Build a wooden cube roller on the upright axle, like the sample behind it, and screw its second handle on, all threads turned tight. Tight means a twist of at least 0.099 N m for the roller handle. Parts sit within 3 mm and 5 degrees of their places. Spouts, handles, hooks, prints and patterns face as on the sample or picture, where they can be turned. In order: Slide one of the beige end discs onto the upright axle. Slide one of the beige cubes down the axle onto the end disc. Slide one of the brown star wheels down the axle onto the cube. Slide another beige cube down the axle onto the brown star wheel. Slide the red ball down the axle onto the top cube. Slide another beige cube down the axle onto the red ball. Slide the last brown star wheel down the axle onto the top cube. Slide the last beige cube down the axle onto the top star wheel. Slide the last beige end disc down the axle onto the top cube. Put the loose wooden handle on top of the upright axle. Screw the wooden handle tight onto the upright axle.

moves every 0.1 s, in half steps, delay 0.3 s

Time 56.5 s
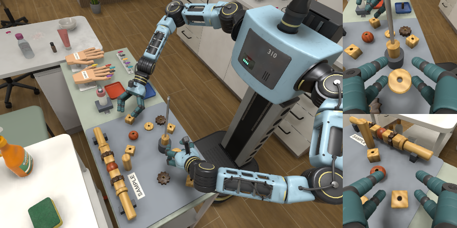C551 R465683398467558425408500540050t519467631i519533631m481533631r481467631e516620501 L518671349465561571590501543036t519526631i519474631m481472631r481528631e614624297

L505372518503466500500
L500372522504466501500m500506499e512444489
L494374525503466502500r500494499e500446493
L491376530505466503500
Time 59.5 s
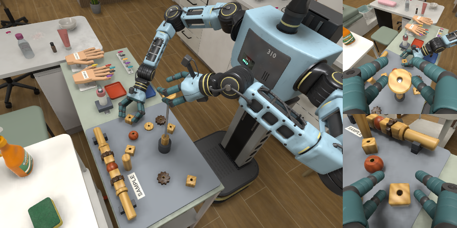C551 R465693398468557425408501540043t519470631i519530631m481530631r481470631e515624498 L506615366430558542552500585036t519526631i519474631m481473631r481527631e604599296

R501496498t500503500i500495499m500490498r500510498 L503626500m500511498
R503490500t500516494i500476490m500472489r500528489 L503634500r500489498e510554500
R507470497500496500500t500524489i500464480m500460479r500540479e492474501 L503638500e507554505
R513446495502490501500t500515494i500476488m500467485r500533485e487452505 L504638501e504556508
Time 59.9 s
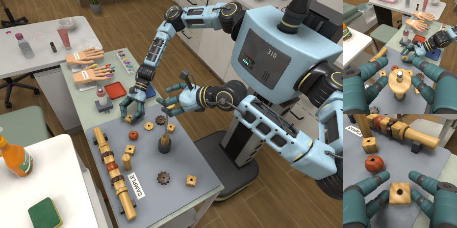C551 R465693398468557425408501540024t519479630i519519630m481524631r481476631e515624498 L506634365430558542552500585036t519526631i519474631m481473631r481527631e605606296

R525416488506480499500t500487506i500520508m500500501r500500501 L504638501e502560511
R541392480508468499500t500486506 L504634501e501560513
R553376473507460497500m500499501r500501501 L506614499m500511498
R561372469507456497500t500495501m500497500 L504588501
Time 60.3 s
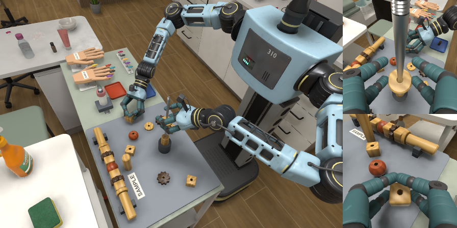C551 R466686397471558424407500536000t519489627i519503624m481523631r481477631e514618499 L506654365430557542552500585036t519526631i519474631m481473631r481527631e606616297

R562370468506454499500t500499500r500503500 L503552500
R560370466506456499500m500496499r500504499 L503524500r500488498
R558370465503456500500e487472484 L503508500
R558372465501456498500m500496499r500505499e483472476 Lt500506500i500494500m500505498r500494498
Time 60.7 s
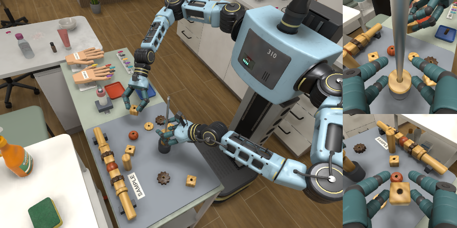C551 R475665393489562422401500513028t519477631i519522631m481525632r481475632e514611502 L506671365430558542552500585036t519526631i519474631m481473631r481527631e606624299

R560374464498458499500m500495499e481470472 Lt500511500i500489500m500499499r500501499
R559376461498458499500r500505499 L507500497t500505500i500495500m500502499r500498498
R559374458496460499500 L524498487t500509500i500490500m500494500r500507500
R559376458496460499500m500494498r500506498 L540498474500502500500t500506500m500492500r500509500
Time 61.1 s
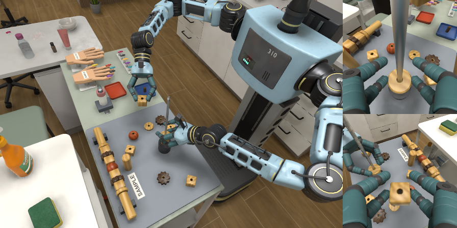C551 R486641386511563423401500486029t519477631i519523631m481524632r481476632e512606499 L506672365430558542552500585050t519534631i519467631m481471631r481528631e606624299

R555388460494464498500 L549502454500510500500i500494500m500490500r500510500
R550400464492468497500 L549504437502518501500m500492500r500508500
R543412467492474497500m500493498r500507498 L534510416502520501500e539448479
R535424471492478497500 L505522399502516501500m500497500e530488492
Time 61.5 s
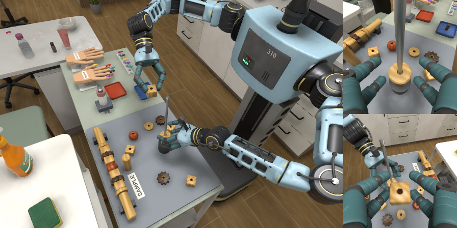C551 R495624380526561426406500467029t519477631i519523631m481524631r481476631e508601492 L511673362431558543553500585062t519540631i519461631m481465631r481535631e611622297

R529440476493482495500 L481534391e517528504
R518464485 L462546393500496503500e499544512
R509484494m500492498r500508498 L458552407499484502500e486538512
L463548428497478500500e480524511
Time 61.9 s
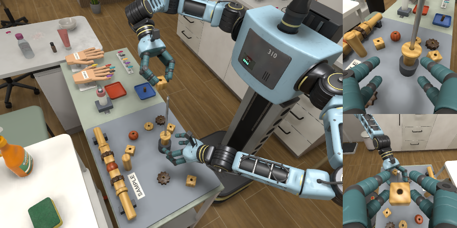C551 R501610375538558428411500454029t519477631i519523631m481524631r481476631e505598484 L514676346435557550561500579064t519540631i519460631m481460631r481540631e617618295

L473536452498480499500e480514508
L484520474
Rm500491498r500509498
hold
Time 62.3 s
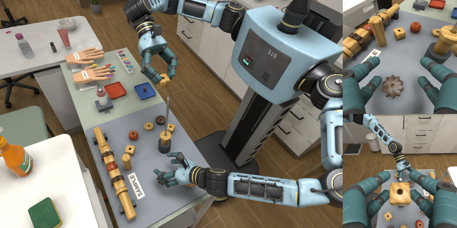C551 R502608374540557428412500452029t519477631i519523631m481524631r481476631e505598483 L507684332431557544554500584064t519540631i519460631m481460631r481540631e615624296

hold
Rm500490498
Rr500510498
hold
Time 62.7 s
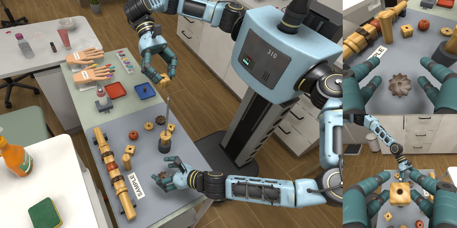C551 R502608374540557428412500452029t519477631i519523631m481524631r481476631e505598483 L506686331430557542552500586064t519540631i519460631m481460631r481540631e614624297

Rm500490498
R502500504r500511497
Rm500489498 L500498503
hold
Rm500489497r500511497
L502498501
Rr500512497
R503498500m500488496
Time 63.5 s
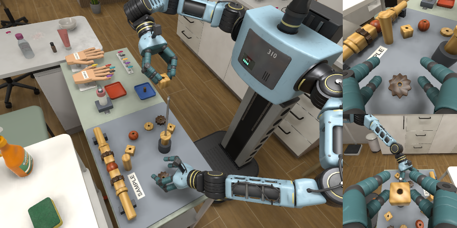C551 R502608374540557428412500452029t519477631i519523631m481524632r481476631e505598483 L505685331430557542552500586064t519540631i519460631m481460631r481540631e614624297

R510500485 L502514501
R520500468500500503500r500512496e494490474 L502534501500498500500
R527502451r500513496e492488463 L502548501
R533504442e490490454 L503552500
R527512455e494494464 L503540502
R517520475m500487496r500513496e497502481 L502524501t500496500i500504500m500504500r500496500
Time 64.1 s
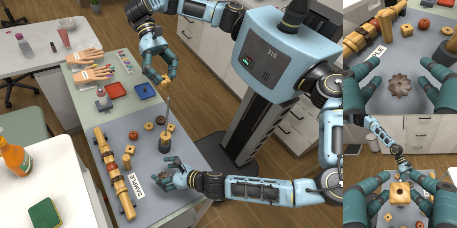C551 R504608371540557428412500452029t519477631i519523631m481523631r481476631e504597480 L505689331430557542551500586064t519540631i519460631m481460631r481540631e614627298

R507528493e499508494 Lt500495500
R503534500e499516502 Lt500488499i500519498m500519498r500481498
R500560503r500514496 Lt500495500i500505500m500505500r500495500
R502588501 Lt500495500i500505500m500505500r500495500
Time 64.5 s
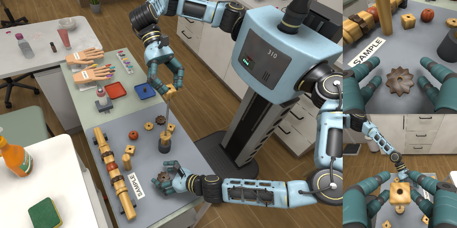C551 R507611364539558428412500452029t519477631i519523631m481524631r481477631e503597476 L506695331430557542551500586061t519538631i519462631m481461631r481538631e613630299

R500614503m500486495 L502496501t500491498i500513497m500515497r500485497
R500628503 L502492501t500480494i500529490m500532490r500468490
R500634503e503552502 L502474501t500501500i500498500m500502500r500499500
R500636503e504550498 L503452502t500507502i500489503r500499500
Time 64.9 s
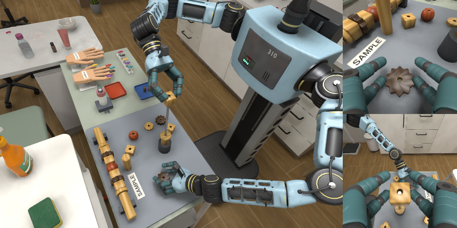C551 R507622363539557428412499452029t519477631i519523631m481523631r481477631e503603477 L505695331430557542551500586043t519530631i519471631m481469631r481531631e613630299

R502634501r500515495 L503418502
R503632502 L505390503m500502500
R503616502 L507370507500502500500m500503500r500497500
R502592504m500485495 L510364514500504500500
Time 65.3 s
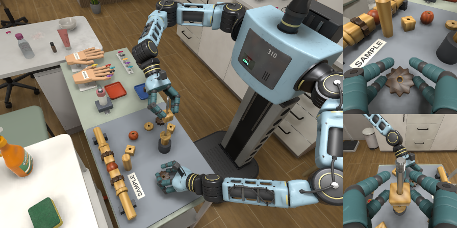C551 R507648363540557428413500451029t519477631i519523631m481523631r481477631e504612477 L506689331429557542551500586037t519528631i519474630m481469631r481531631e614625297

R500558503r500515495 L517364521m500504500r500496500e523434484
R502530501 L522366528500506500500e524434487
L528368537m500504500r500495500e526444491
Rt500496500i500504500m500489496r500511496 L532372545500506500500m500505499e523452494
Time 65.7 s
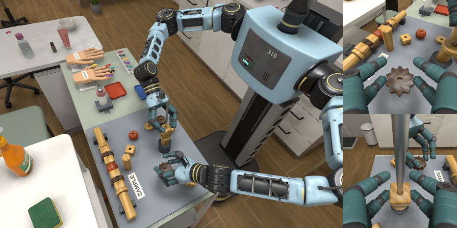C551 R507664364540557428413500451029t519477631i519523631m481524631r481477631e506620476 L507670332430557542552500586041t519529631i519471631m481469631r481531631e618613293

R500500503t500489500i500511500m500497498r500503497 L537376552e522458496
R499500504m500499498r500502498 L538380561498504499500r500495499e521456498
R491498520m500500498r500500498 L536382567m500506499r500494499
R479498541500502500500m500501499r500499499 L534384573501498498500
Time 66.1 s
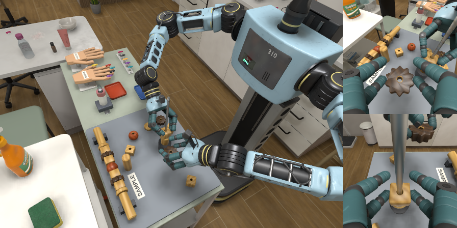C551 R507666363539557428412500452036t519473631i519526631m481524630r481476630e506621476 L512645339431558544554500584041t519529631i519471631m481469631r481531632e623604292

R454498566500506500500m500503500r500497500 L527386577501492498500r500494499
R429498580500512500500m500504501r500496501e511490554 L517388580502484501500r500493499
R415502562500524500500m500506501r500494501 L504402571500482503500m500507499
R409506529500536500500m500506501r500494501 L494424557500480503500e460452511
